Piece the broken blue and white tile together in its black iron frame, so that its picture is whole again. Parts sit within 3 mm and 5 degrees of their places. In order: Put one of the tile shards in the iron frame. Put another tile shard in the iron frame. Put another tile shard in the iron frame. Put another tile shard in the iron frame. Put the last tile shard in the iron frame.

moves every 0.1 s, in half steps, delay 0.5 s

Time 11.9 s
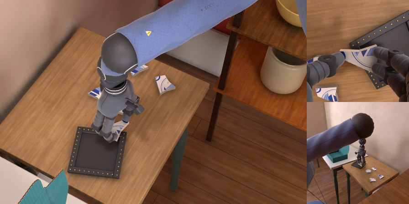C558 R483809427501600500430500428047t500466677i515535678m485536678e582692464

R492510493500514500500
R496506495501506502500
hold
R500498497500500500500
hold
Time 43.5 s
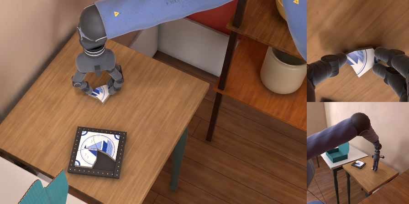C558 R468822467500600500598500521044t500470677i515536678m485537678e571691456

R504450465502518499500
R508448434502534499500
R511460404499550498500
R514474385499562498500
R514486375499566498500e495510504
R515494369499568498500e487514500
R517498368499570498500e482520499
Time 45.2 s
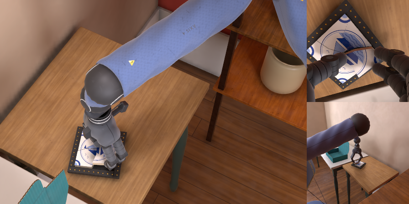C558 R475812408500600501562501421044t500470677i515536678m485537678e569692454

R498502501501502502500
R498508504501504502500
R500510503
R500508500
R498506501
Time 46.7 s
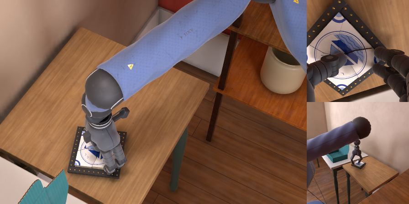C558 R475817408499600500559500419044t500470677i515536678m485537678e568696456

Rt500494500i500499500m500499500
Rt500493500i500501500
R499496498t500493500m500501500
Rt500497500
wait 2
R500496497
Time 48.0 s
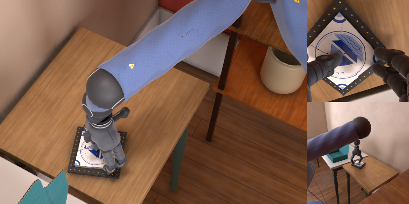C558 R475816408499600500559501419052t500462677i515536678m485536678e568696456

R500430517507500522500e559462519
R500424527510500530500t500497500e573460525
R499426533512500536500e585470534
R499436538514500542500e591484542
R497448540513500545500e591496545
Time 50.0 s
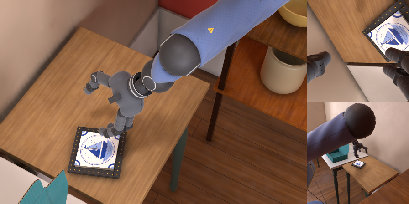C558 R473785425444581517544547423090t500443677i515555678m485555678e605685471

hold
hold
hold
hold
hold
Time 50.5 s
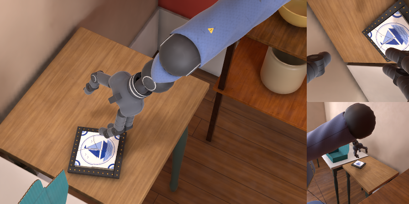C558 R473785425444581517544547423090t500443677i515555678m485555678e605685471

done
